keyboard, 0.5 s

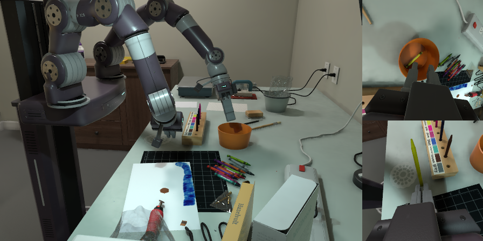R -37 378 920, 9 70 71, 99 1 -13, 7. L 173 346 983, 24 89 -39, -7 -39 -92, 24. Base. Camera 442, 0 34 94, 100 1 0

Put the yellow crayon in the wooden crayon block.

R> x1 L> a86 r43 w21 k9 e5 j6 z3
